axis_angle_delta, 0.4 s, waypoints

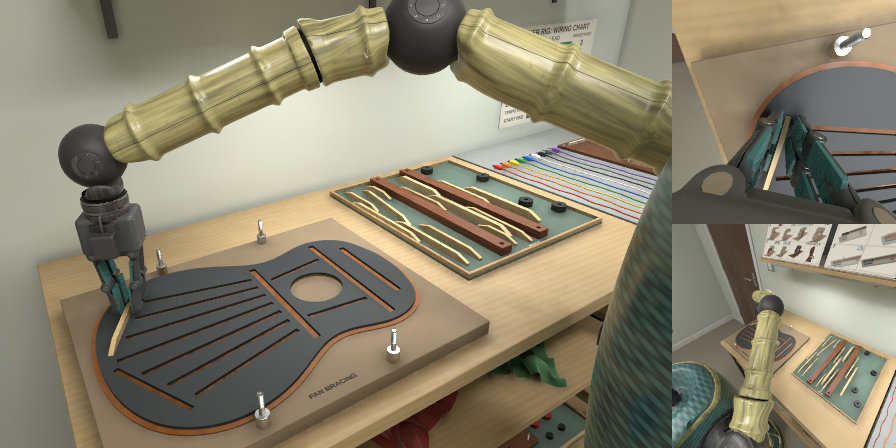R 780 347 51, 0 0 -100, -59 -81 0, 16. Base. Camera 63 554 501, 66 -60 -45, -68 -73 -2

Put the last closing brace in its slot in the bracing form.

position: -0.1 -0.1 1.4; gripper: 1.6
base: 0.0 0.0 0.0
